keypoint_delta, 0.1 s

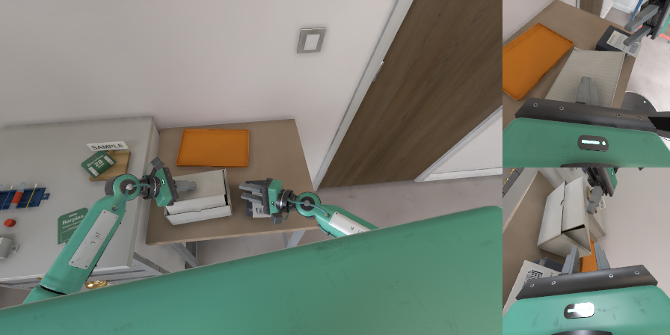R -21 687 347, -90 26 36, -12 -92 37, 30. L -193 690 369, 70 62 37, 43 5 -90, 0. Base. Head -11 57. Camera 836, 0 84 54, 100 0 0

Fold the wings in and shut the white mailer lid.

R515504446512497534514494527 L502508495500501495497501503 B500500500 E500500
